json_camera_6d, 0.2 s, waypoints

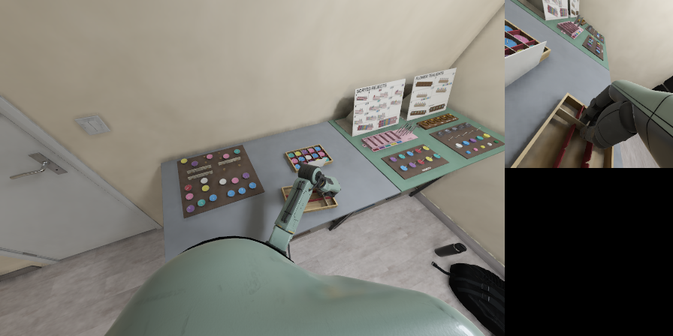R 354 126 852, 6 61 79, 98 -17 5, 0, tips 20 47 148, 31 63 150, 9 64 149, -14 52 68. Base. Head -20 52. Camera 1635, 0 -62 -79
{"arm": {"position": [0.354, 0.126, 0.852], "rotation": [-0.170, -0.773, 0.611, 0.983, -0.174, 0.054], "gripper": 0.000, "thumb": [0.020, 0.047, 0.148], "index": [0.031, 0.063, 0.150], "middle": [0.009, 0.064, 0.149], "ring": [-0.014, 0.052, 0.068]}, "base": [0.000, 0.000, 0.000], "head": [-0.350, 0.906]}

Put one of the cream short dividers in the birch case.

{"arm": {"position": [0.354, 0.130, 0.856], "rotation": [-0.170, -0.773, 0.611, 0.983, -0.175, 0.053], "gripper": 0.000, "thumb": [0.021, 0.062, 0.143], "index": [0.029, 0.056, 0.147], "middle": [0.007, 0.057, 0.146], "ring": [-0.014, 0.052, 0.068]}, "base": [0.000, 0.000, 0.000], "head": [-0.348, 0.907]}
